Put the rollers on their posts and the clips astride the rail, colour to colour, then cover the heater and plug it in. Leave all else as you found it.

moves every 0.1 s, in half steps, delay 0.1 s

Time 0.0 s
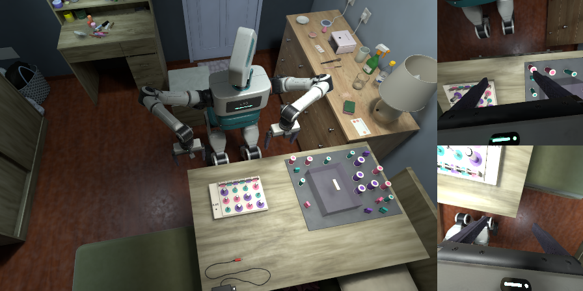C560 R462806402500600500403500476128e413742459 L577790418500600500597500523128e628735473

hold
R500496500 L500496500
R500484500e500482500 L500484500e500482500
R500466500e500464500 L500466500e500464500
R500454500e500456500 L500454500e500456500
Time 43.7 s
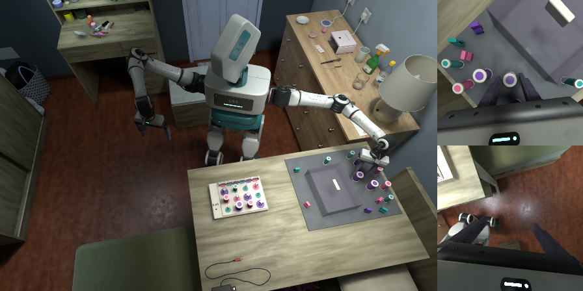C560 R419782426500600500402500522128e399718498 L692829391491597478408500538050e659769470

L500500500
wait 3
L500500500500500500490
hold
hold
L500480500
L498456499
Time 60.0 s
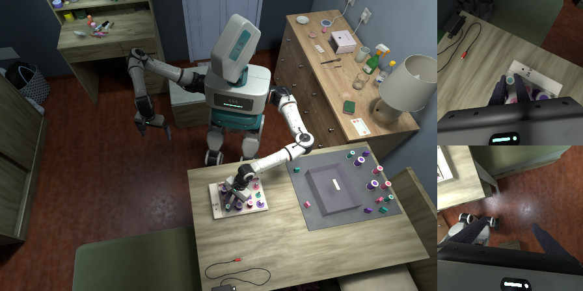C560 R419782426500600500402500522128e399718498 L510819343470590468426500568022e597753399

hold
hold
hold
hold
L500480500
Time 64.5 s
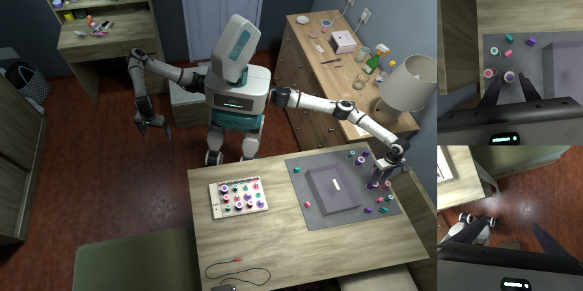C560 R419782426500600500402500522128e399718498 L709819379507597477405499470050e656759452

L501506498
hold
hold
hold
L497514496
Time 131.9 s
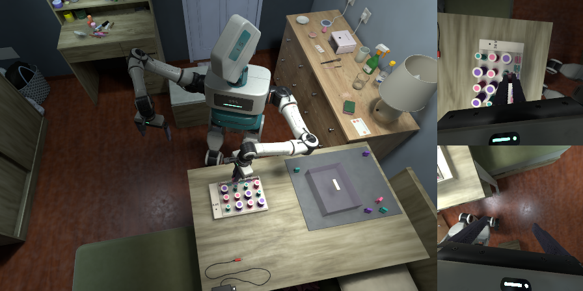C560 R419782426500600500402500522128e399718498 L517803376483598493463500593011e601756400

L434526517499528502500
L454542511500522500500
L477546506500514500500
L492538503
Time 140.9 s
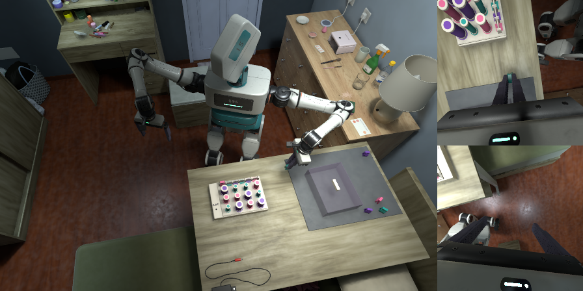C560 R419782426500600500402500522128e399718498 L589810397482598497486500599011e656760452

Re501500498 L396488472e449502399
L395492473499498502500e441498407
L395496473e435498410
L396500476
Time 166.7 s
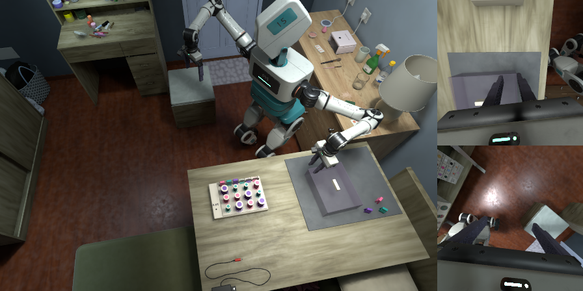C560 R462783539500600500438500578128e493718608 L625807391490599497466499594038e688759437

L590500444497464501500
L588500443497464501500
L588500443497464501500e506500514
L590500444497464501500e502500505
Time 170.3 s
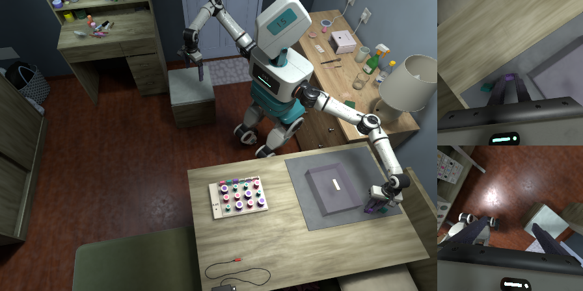C560 R462783539500600500438500578128e493718608 L695831345495598482403500526025e684761431

L497456501500506500500
L490430502500516500500e500494500
L480412504500528500500
L467412508500534500500
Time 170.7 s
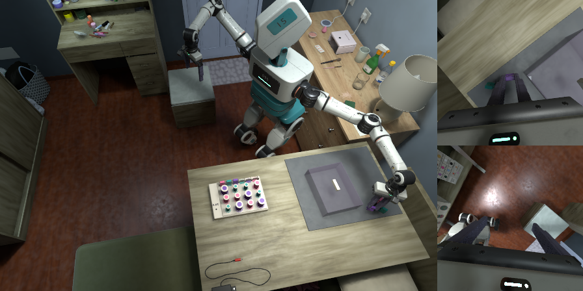C560 R462782539500600500438500578128e493718608 L694819345493598482406500535025e684760431

L452420512500536500500
L438434514500538500500
L427452518502538501500
L420468519502536501500
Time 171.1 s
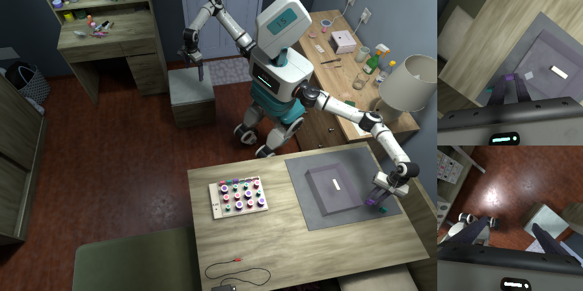C560 R462783539500600500438500578128e493718608 L682803348489598484420501560025e684757431

L417480520502536501500e498506495
L416490521502536501500e498512499
L417498520501536503500
L421500521501536503500
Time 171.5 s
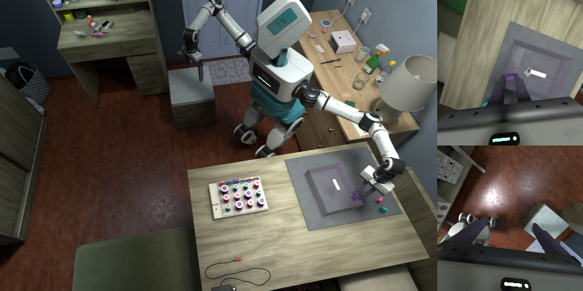C560 R462783539500600500438500578128e493718608 L664799353485598488439501579025e684757431

L421500520500536500500
L422500518500536500500
L422500518502538501500
L424500519502536501500
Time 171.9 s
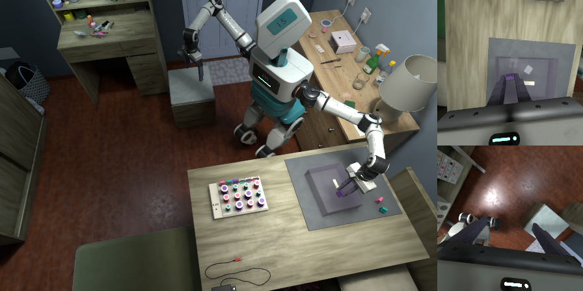C560 R462782539500600500438500578128e493718608 L646799357483598493464501593025e683758429

L424500519499536502500
L426500520499536502500
L426500520502536501500
L426500520502536501500
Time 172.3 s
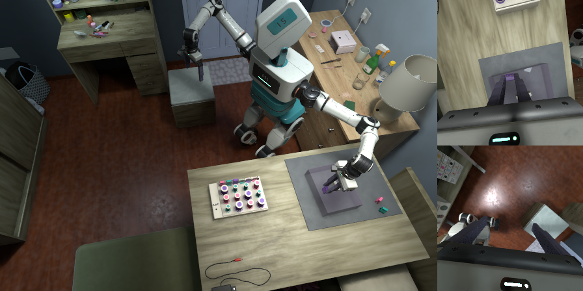C560 R462782539500600500438500578128e493718608 L630799362481598498491501600025e679758425

L426500520500536500500
L427500518500536500500
L427500518502536501500
L427500518501536503500
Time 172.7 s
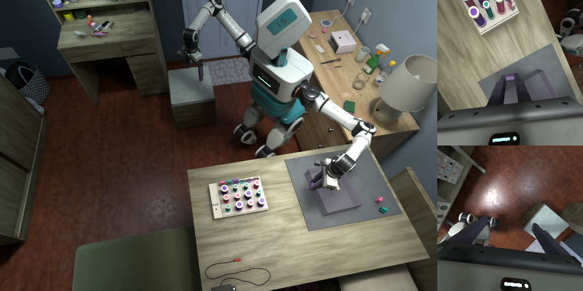C560 R462782539500600500438500578128e493718608 L613799366482598504520500598025e673758418

L426500520499536502500
L426500520500536500500
L426500520500536500500
L424500519500536500500e448500470
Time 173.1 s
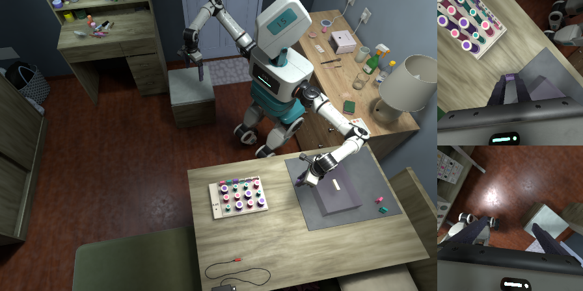C560 R462783539500600500438500578128e493718608 L596799370483598509547500589025e663759410

Re500496500 L424500519500536500500e444496468
L424500519499536502500
L421500520499536502500
L421500520500536500500
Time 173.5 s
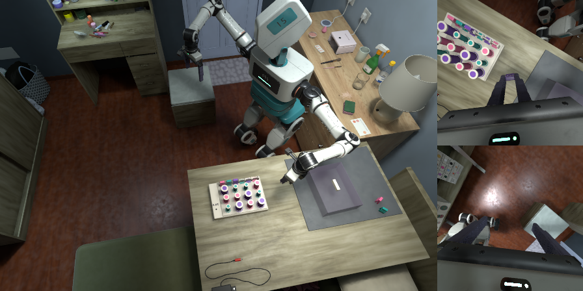C560 R462783539500600500438500578128e493718608 L579799375486598513569500572025e651759403

L419500521500536500500
L416502521499534502500
L414506521499534502500
L413512520500536500500
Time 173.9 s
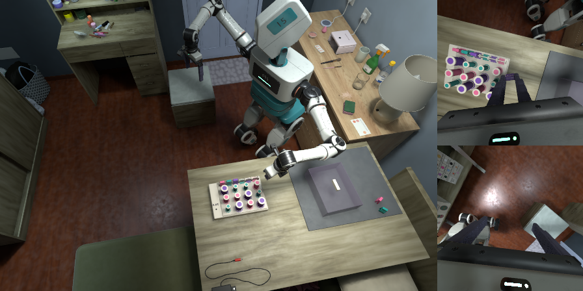C560 R462782539500600500438500578128e493718608 L561800380490598516587500550025e634760398

L413520520500536500500
L422536518499534502500
L438550517499530502500
L464550509499520502500
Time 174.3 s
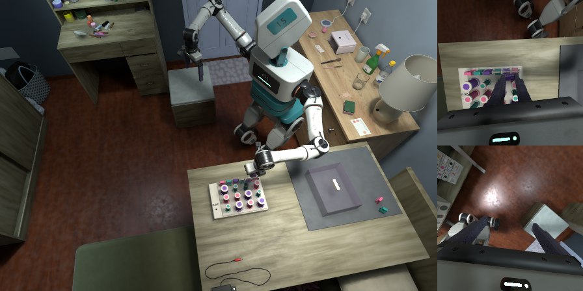C560 R462783539500600500438500578128e493718608 L543806384495598519597500525025e615761397

L486540502500510500500
L498522499
hold
hold
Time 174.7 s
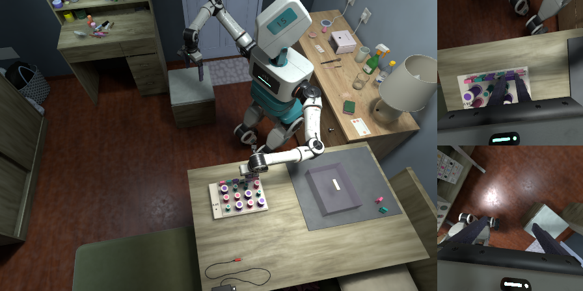C560 R462782539500600500438500578128e493718608 L539813385497598519598500518025e610764398

hold
hold
L500510500
L499522502
L499530502
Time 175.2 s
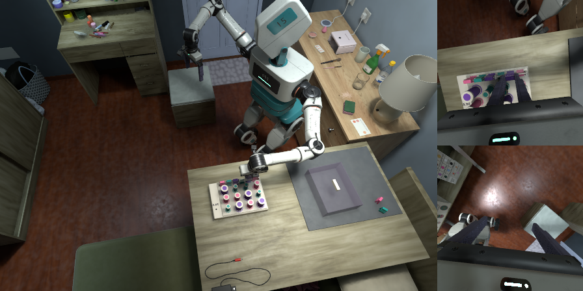C560 R462783539500600500438500578128e493718608 L539815385497598519598500518025e610764398

L500530500499502502500
L500530500
L500538500
L500542500
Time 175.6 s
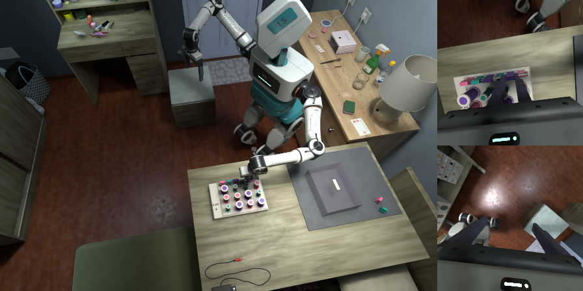C560 R462782540500600500438500578128e493718608 L539820385496598518599501517025e612766398

L500536500
L501526498
hold
hold
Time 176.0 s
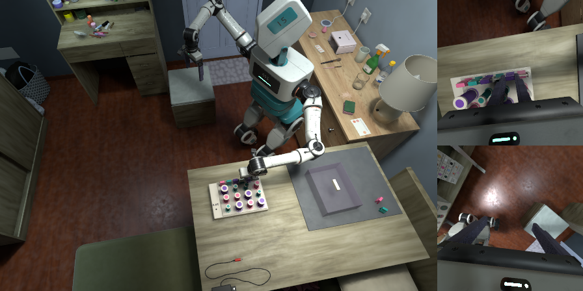C560 R462782540500600500438500578128e493718608 L539822385496598519599501517025e612768398

L501514498
L501504498
L500500500e503490499
L500498500499498497510
L500498500499498497508
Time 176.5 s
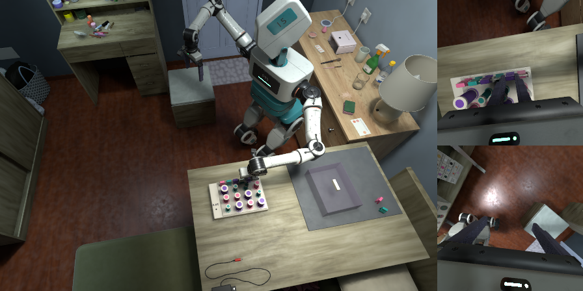C560 R462783539500600500438500578128e493718608 L539822385496598519599501517025e612767398

hold
hold
hold
hold
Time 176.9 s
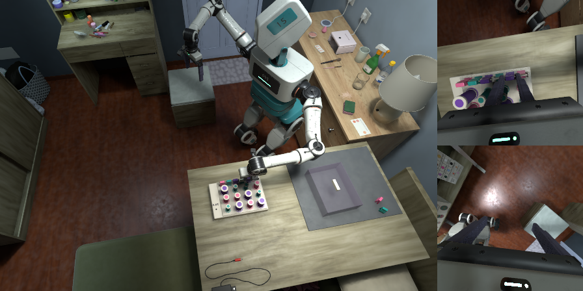C560 R462782539500600500438500578128e493718608 L539822385497598518598500518033e612766398

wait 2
L501480498500498500500
L507458499500494500491
L530446497500488500500
L557446492500480500500
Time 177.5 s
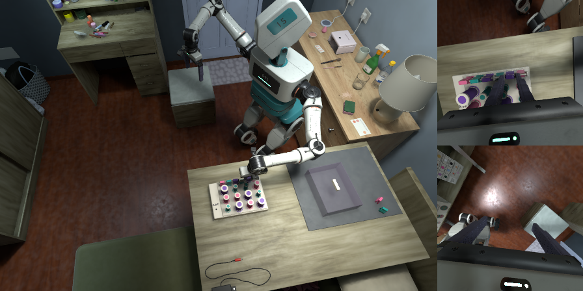C560 R462783539500600500438500578128e493718608 L540818385496598518598500520033e612765397

L581462488502472501500
L596482487502470501500
L602494487500468500500
L605500486501468498500
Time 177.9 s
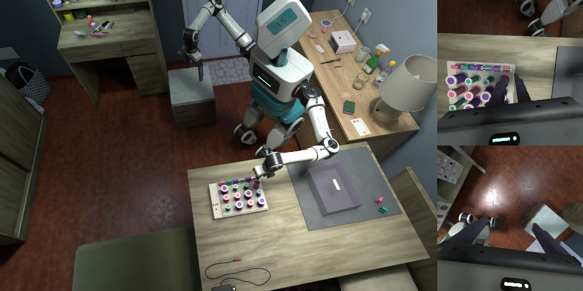C560 R462783539500600500438500578128e493718608 L557809383492598517592501539024e630762398

L603500486503466499500
L603502486503466499500
L602502487501466498500
L601500485500464500500
